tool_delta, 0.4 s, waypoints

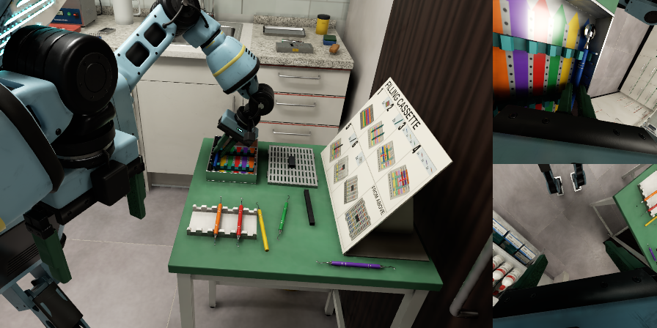R -158 335 327, 0 100 0, 48 0 88, 110. L -51 602 954, -54 84 3, -84 -54 4, 12. Base. Camera 629, 3 56 83, 100 -5 0

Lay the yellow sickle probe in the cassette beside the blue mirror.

R500500500 L520496447504501499524 B500500500
